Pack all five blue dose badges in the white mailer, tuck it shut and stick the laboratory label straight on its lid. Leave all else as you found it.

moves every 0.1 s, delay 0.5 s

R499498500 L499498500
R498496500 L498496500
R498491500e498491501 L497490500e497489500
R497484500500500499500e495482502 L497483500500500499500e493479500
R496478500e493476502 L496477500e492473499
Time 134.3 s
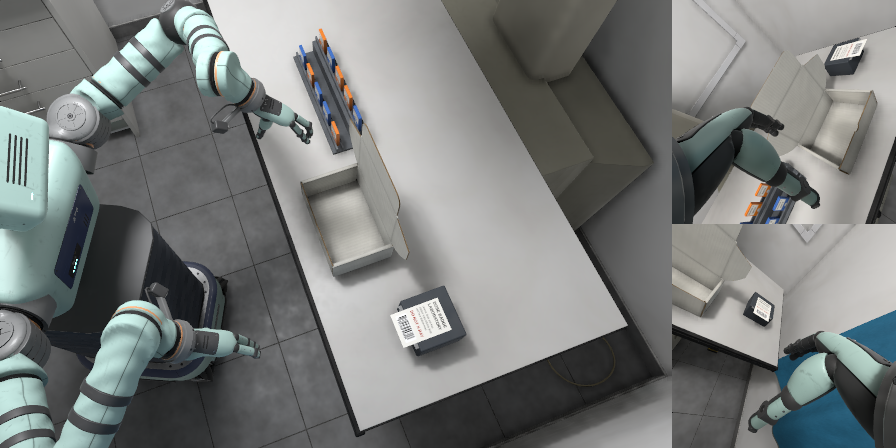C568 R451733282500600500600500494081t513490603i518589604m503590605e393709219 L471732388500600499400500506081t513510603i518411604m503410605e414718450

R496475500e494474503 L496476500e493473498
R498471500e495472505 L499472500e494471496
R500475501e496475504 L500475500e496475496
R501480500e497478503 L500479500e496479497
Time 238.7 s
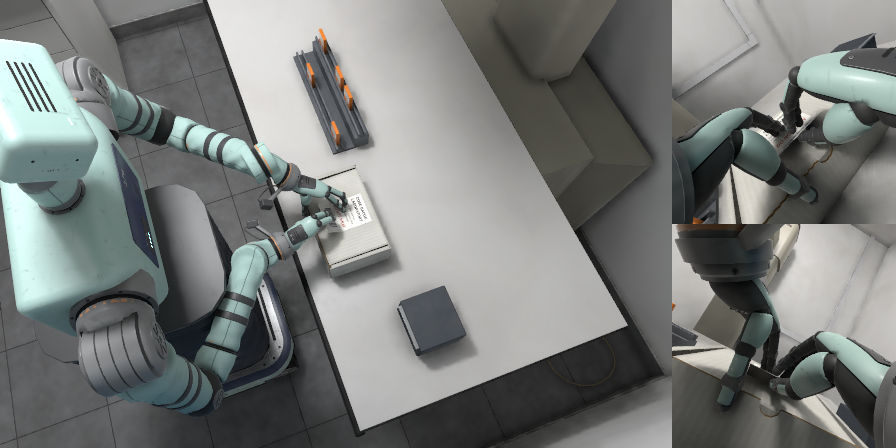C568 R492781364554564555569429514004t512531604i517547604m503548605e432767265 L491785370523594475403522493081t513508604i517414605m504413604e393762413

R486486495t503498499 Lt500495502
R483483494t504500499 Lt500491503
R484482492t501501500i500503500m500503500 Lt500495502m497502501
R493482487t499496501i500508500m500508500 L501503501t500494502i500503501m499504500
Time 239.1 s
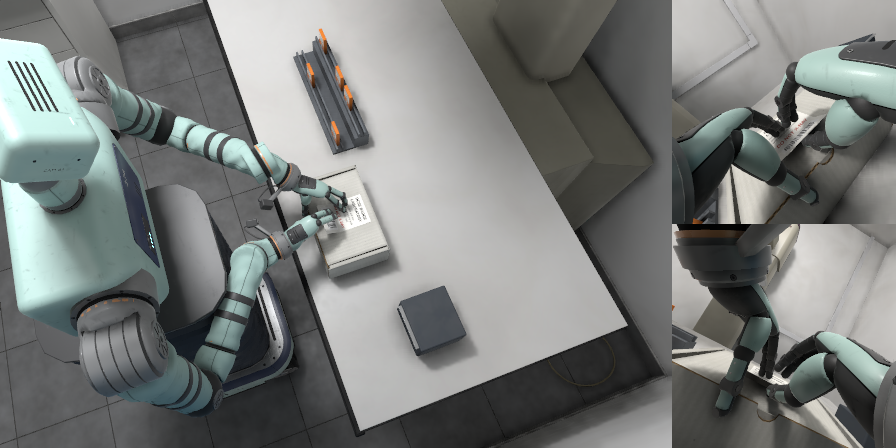C568 R491779363554564555569429514020t511522604i517554605m503555606e432767264 L491785370523594475403522493081t512509604i517414605m505414604e393762413

R504482479t499490501i500513500m500514500 L501502501t500494502i500505501m500505500
R518485473t499485500i500517500m500517500 L501498501
R529490471t499482500i500518500m501518500 L498493499m499507501
R535492470t500482499i500518499m501518499 L489491492t500493502i500501500
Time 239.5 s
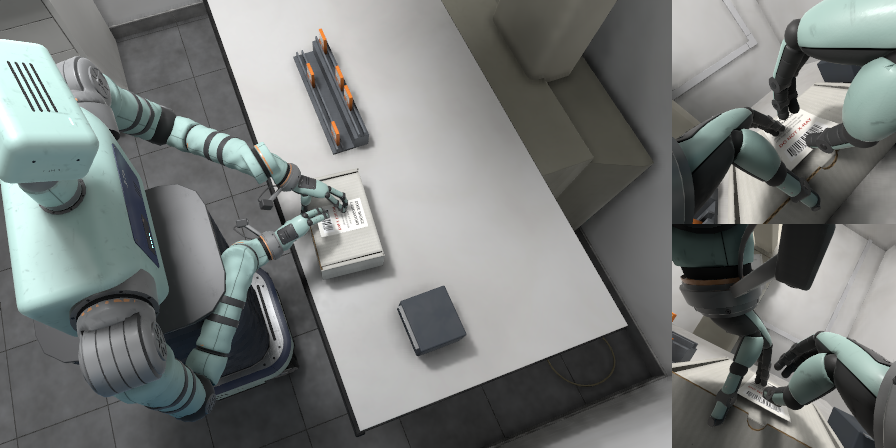C568 R486774361554564555569429514024t514519604i518555606m503555606e428767262 L491785370523594475403522494081t513512603i517414605m504411605e394762413

R536493470t500484498i500515498m500516499 L480492485t500501500i500495499m499500500
R535493471e523485476 L476496486
R534493472i500505499e520484478 L478501490
R529494476m500502500 L486505495m500499500
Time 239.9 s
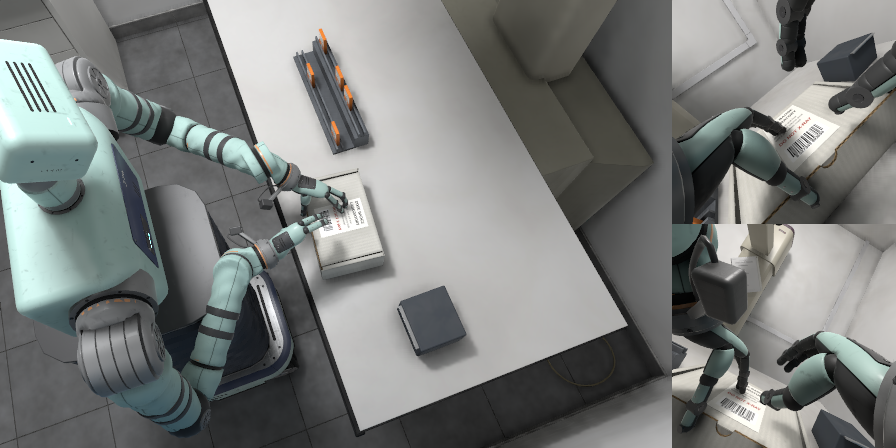C568 R487767353554564555570430514044t513511605i518568606m503568606e429765254 L490785370522594475402521494081t513509604i517418606m504410605e394762414

R523495481 L495507499
R513497490 L499506500
R504498497 L500504500
L500504500
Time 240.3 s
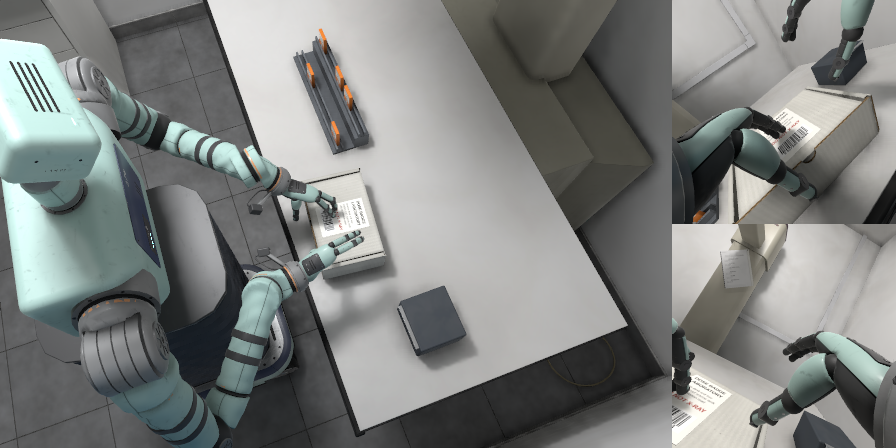C568 R504764340554564555570430514081t513492604i518587604m503588605e441759242 L484782365521595475402520494078t513506605i517415605m503415605e389763410

hold
hold
Lm500501501
hold
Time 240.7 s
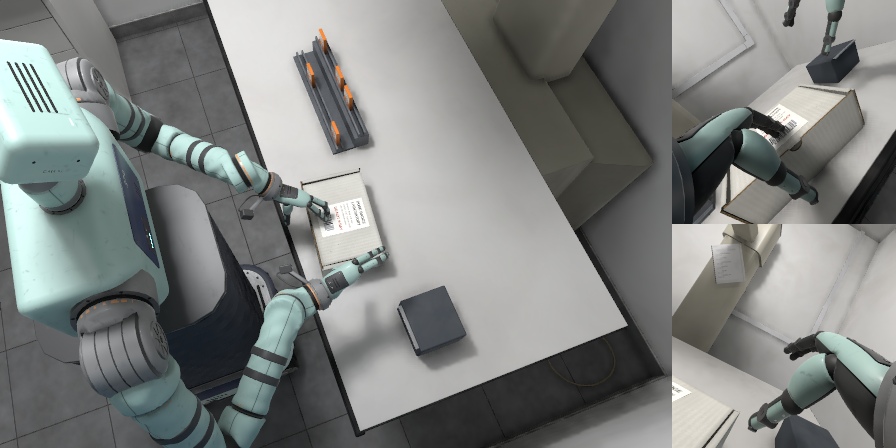C568 R514763332554564555569429514081t513490603i518589604m503590605e447753236 L480785364522594475402521494081t512507604i517414605m503414605e385764410

hold
hold
hold
R501500501
Lm500502502
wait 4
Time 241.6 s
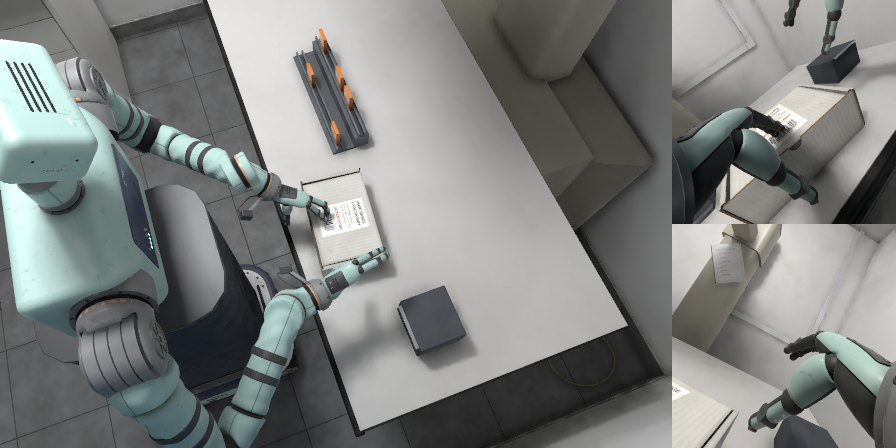C568 R514763332554564555569429514081t513490603i518589604m503590605e447753236 L480785364523594475403522493081t513507604i517414605m504413605e385764409

L500494500t500502499i500498499m500499501
L500484501t500503499i500497499m500497501
L501475506500500502500m500497499
L500472514501498502500
L499473528503497503500
L499477540504495504500
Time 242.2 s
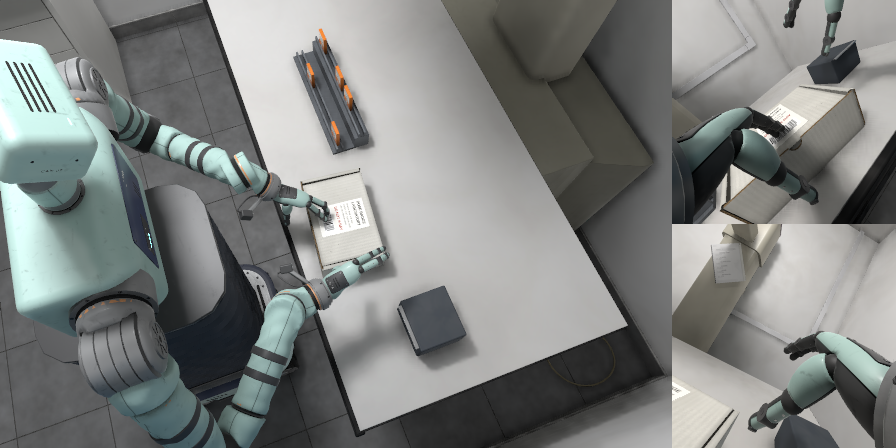C568 R514763332554564555569429514081t513490603i518589604m503590605e447753236 L480785364523594475403522493081t513507604i517414605m504414605e385764409

R499498501 L499479545504494504500
L500479546504495504500
L500480545504495505500
L500480543504494504500
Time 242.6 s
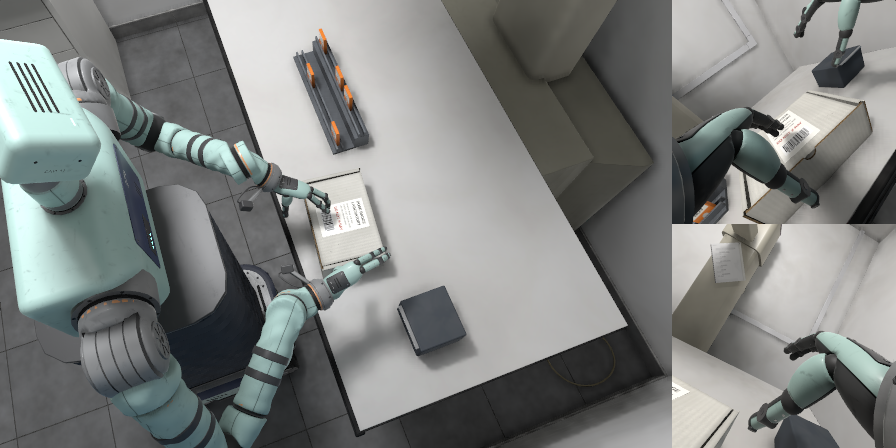C568 R514763332554564555569429514081t513490603i518589604m503590605e447753236 L481776367520595476402519492081t512510603i518411604m504411606e387763410

L499484534503495503500
L499489522503497502500
L499494511
hold
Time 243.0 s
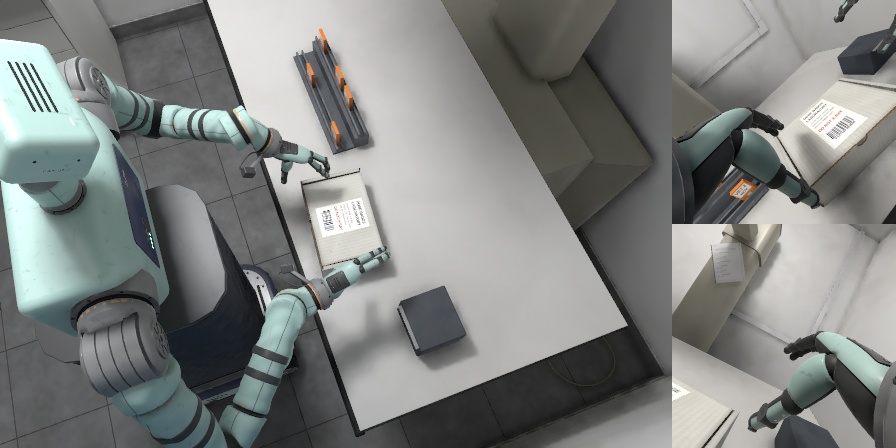C568 R514763332554564555569429514081t513490603i518589604m503590605e447753236 L480767386516597483402514486081t512510603i518411604m504411605e390760418

hold
hold
hold
hold
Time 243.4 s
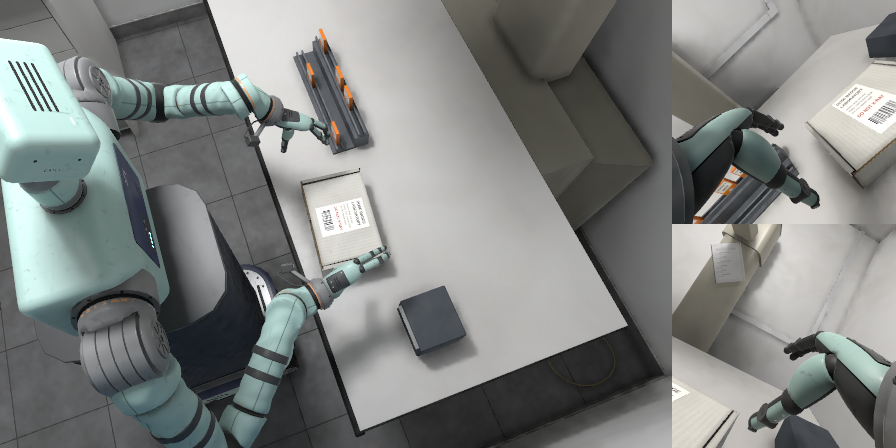C568 R514763332554564555569429514081t513490603i518589604m503590605e447753236 L480760401512599488403509480081t512510603i518411604m504411605e392756425

hold
hold
hold
hold
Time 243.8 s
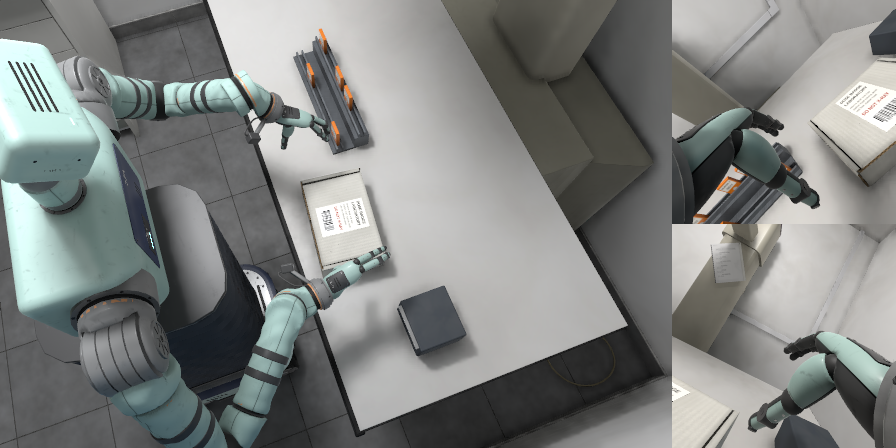C568 R514763332554564555569429514081t513490603i518589604m503590605e447753236 L480760402512599489403509480081t512510603i518411604m504411605e392756426

hold
hold
hold
hold
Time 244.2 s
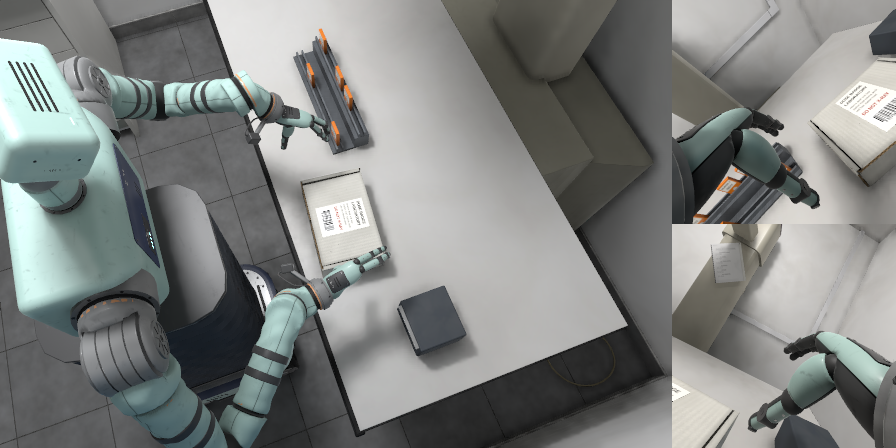C568 R514763332554564555569429514081t513490603i518589604m503590605e447753236 L480760402512599489403509480081t512510603i518411604m504411605e392756426

hold
hold
hold
hold
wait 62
done
